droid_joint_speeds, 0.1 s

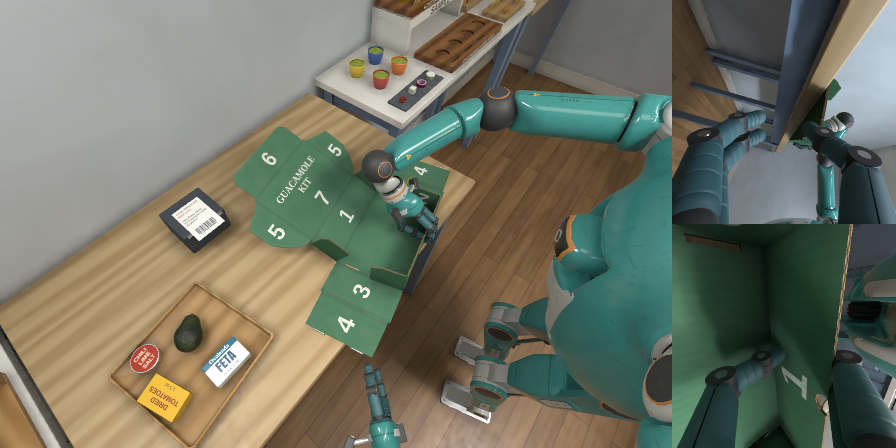R joints 94 25 -75 64 -67 103 58, 414 -15 850, -61 -1 -79, -79 -1 61, 0, tips 0 -7 141, 12 10 144, -12 10 144. L joints 18 77 -53 88 27 54 -142, 401 326 776, 59 -80 -9, 23 5 97, 40, tips 0 29 145, 12 -28 146, -12 -28 146. Torso joints 443. Base. Camera 402 473 1564, 26 -49 -83, -89 -46 -1

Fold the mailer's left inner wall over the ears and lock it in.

[0.00, 0.00, 0.00, 0.00, 0.00, 0.00, 0.00, 1.00, 0.000, 0.000, 0.000, 0.000, 0.000, 0.000, 0.000, -0.010, -0.009, 0.19, -0.22, 0.01, 0.07, -0.07, -0.34, 0.03, 0.68, 0.000, 0.000, 0.000, 0.000, 0.000, 0.000, 0.000, 0.000, 0.000, 0.000, 0.000, 0.000, 0.00]
